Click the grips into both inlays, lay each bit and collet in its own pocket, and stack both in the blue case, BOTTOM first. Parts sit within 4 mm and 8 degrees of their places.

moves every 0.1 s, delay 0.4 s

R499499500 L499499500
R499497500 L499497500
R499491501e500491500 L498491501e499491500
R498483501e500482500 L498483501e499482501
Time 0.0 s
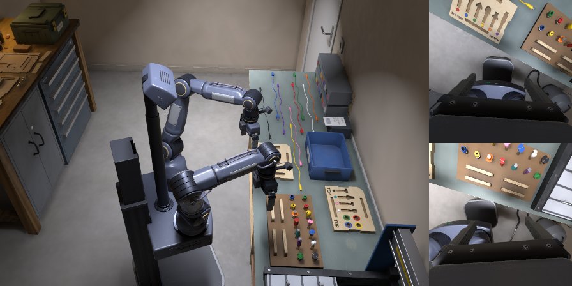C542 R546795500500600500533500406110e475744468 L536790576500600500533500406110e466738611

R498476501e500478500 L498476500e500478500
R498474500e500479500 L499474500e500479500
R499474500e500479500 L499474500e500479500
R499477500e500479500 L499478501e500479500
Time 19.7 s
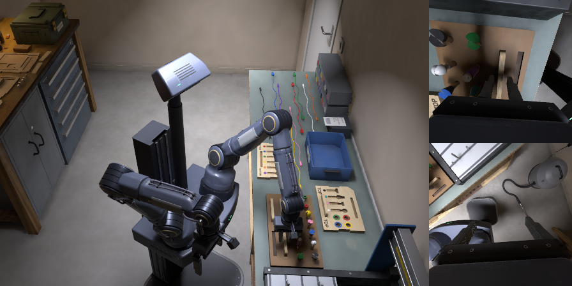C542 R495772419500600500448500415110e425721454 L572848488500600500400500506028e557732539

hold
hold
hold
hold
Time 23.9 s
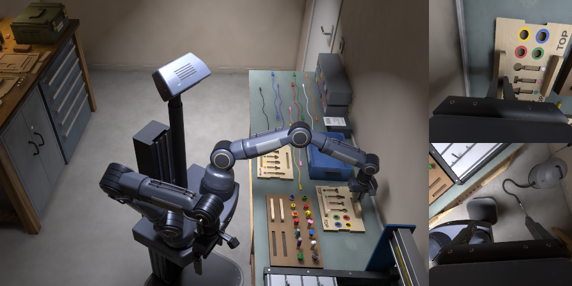C542 R495772419500600500448500415110e425721454 L658843537500600500400500506010e586764559

L498509503504500499500
L498512502503500499500
L498511501502500500500
L499508501
L499504500
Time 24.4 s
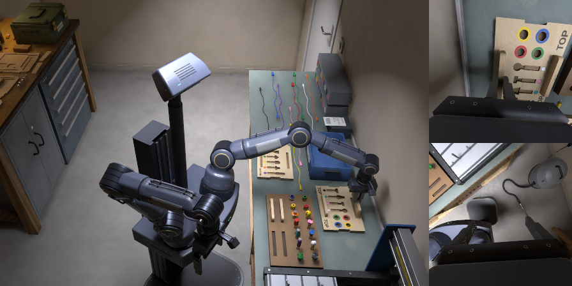C542 R495772419500600500448500415110e425721454 L658844537500600501400500505010e586764559

L499502498499500500500
hold
L498503499498500500500
L498504500497500500500
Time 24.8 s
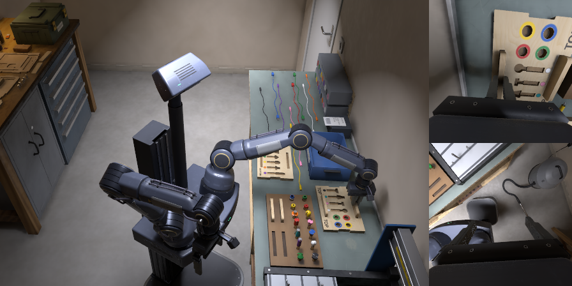C542 R495772419500600500448500415110e425721454 L658849538500600505400500506010e587765558

L499505501497500500500
L499507501498500500500
L499507501
L499510500
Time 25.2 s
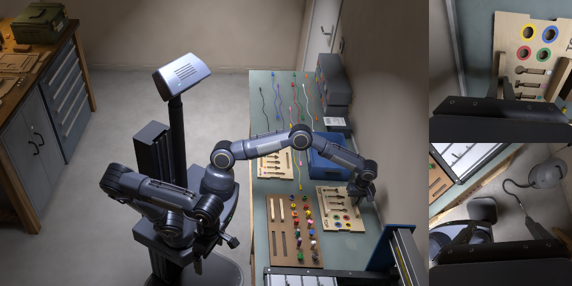C542 R495772419500600500448500415110e425721454 L658850537501600503400500505010e587766558

L499510500500500501500
hold
L499505501
L499501501
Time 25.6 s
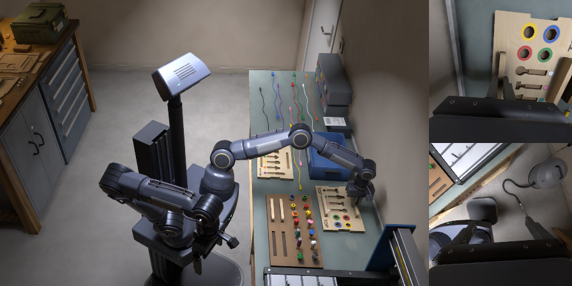C542 R494772419500600500448500415110e425721454 L658852537501600500400501505010e587766560

hold
L499500501
hold
hold
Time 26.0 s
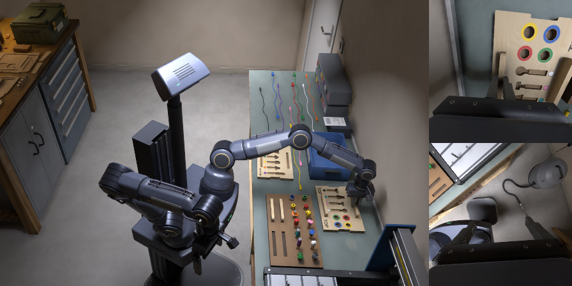C542 R494773419500600500448500415110e425721454 L658852537500600500400500505010e588767560

L499500500500500500514
hold
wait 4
L499500501
L499499501
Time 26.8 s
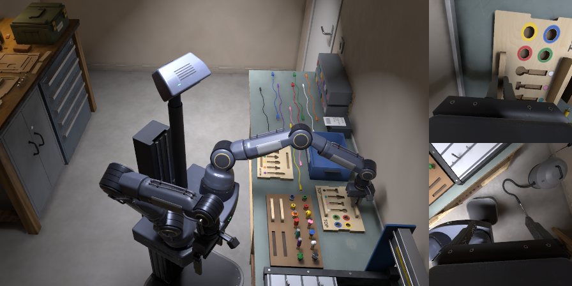C542 R495772419500600500448500415110e425721454 L658852537500600500400500505010e587767560

L499497501
L499493500
L499488500
L499483500
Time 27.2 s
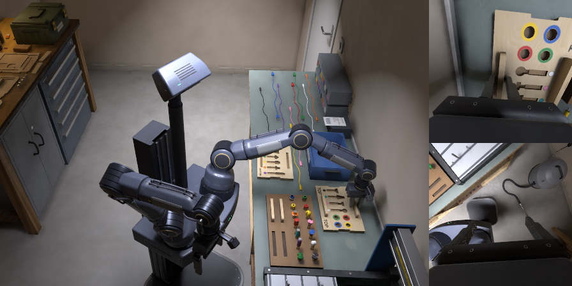C542 R495772419500600500448500415110e425721454 L658852537500600500400500505024e587767560

L497483500499500500504
L494488500
L487493500500500500500
L480496499
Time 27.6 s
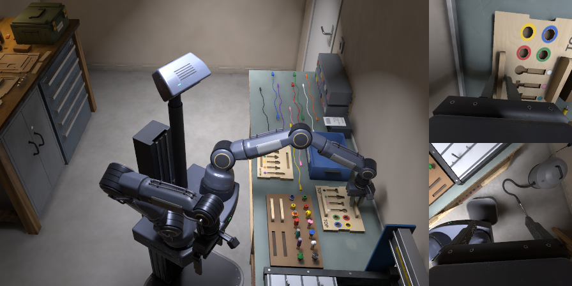C542 R495772419500600500448500415110e425721454 L658850537500600500400500505024e587765560

L469497499
L457497498
L448496497
L440495496
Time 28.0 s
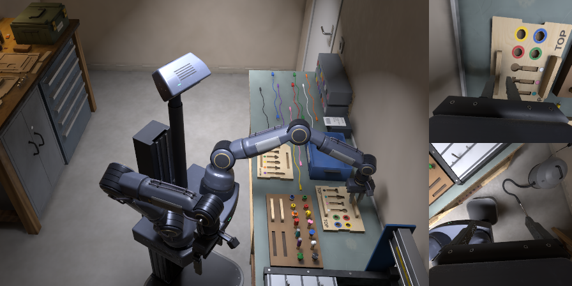C542 R495772419500600500448500415110e425721454 L655844537500600499400500505024e585760561

L437496497
L435496497
L434496496
L434496496
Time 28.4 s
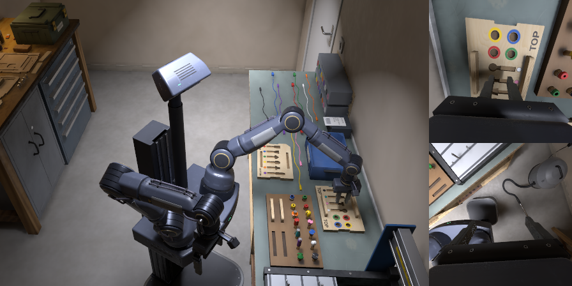C542 R495772419500600500448500415110e425721454 L638843536500600499400500505028e576746565

L435497497
L435497497
L437496497
L441496497
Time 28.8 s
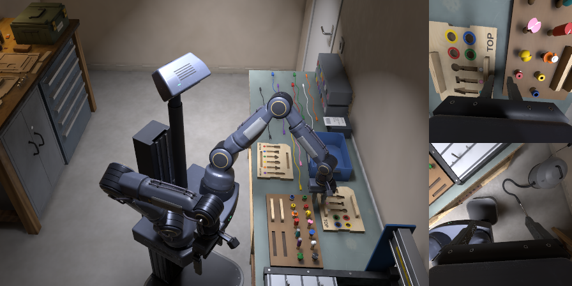C542 R495772419500600500448500415110e425721454 L610842534501600499400501505028e562731569

L450498498
L461499498
L473501499
L484503499
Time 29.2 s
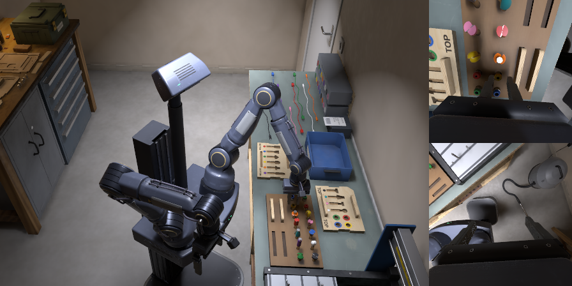C542 R495772419500600500448500415110e425721454 L583840532501600499400501505028e549723572

L492505500
L497504500
L499502501
L500501501
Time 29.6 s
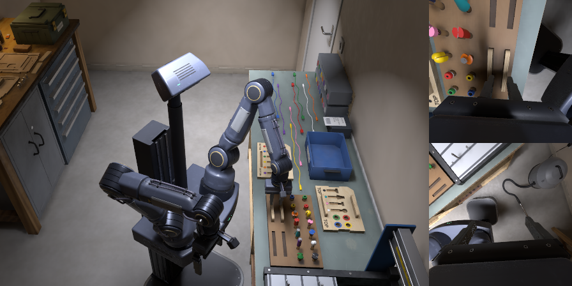C542 R495772419500600500448500415110e425721454 L565840531501600499400501505028e542720573

hold
hold
hold
hold
